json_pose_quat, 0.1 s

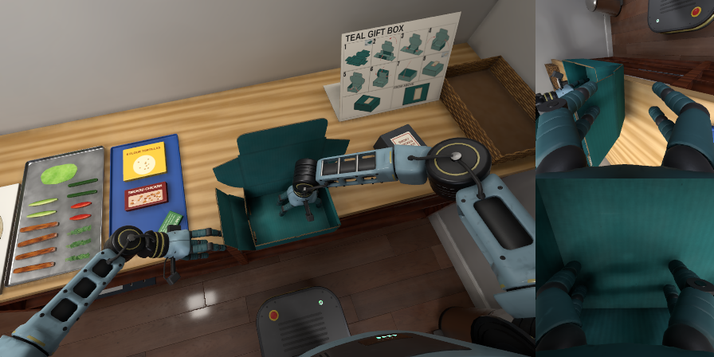R 466 -45 875, 0 0 -100, 2 100 0, 109, tips 19 -62 131, 19 63 131, -19 62 131, -19 -62 131. L 382 236 968, -4 -71 -71, 4 70 -71, 68, tips 19 42 131, 19 -42 131, -19 -43 132, -19 42 131. Base. Camera 215 104 1681, 41 -8 -91, -23 -97 -2
{"right": {"position": [0.466, -0.045, 0.875], "rotation": [0.000, 0.009, 1.000, 0.000], "gripper": 0.109, "thumb": [0.019, -0.062, 0.131], "index": [0.019, 0.063, 0.131], "middle": [-0.019, 0.062, 0.131], "ring": [-0.019, -0.062, 0.131]}, "left": {"position": [0.382, 0.236, 0.968], "rotation": [0.011, -0.027, -0.923, 0.383], "gripper": 0.068, "thumb": [0.019, 0.042, 0.131], "index": [0.019, -0.042, 0.131], "middle": [-0.019, -0.043, 0.132], "ring": [-0.019, 0.042, 0.131]}, "base": [0.000, 0.000, 0.000]}

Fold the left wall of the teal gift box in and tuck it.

{"right": {"position": [0.465, -0.046, 0.867], "rotation": [-0.001, 0.009, 1.000, 0.001], "gripper": 0.094, "thumb": [0.019, -0.059, 0.132], "index": [0.019, 0.059, 0.133], "middle": [-0.019, 0.060, 0.132], "ring": [-0.019, -0.059, 0.132]}, "left": {"position": [0.418, 0.190, 0.989], "rotation": [0.006, -0.016, -0.938, 0.346], "middle": [-0.019, -0.045, 0.132]}}
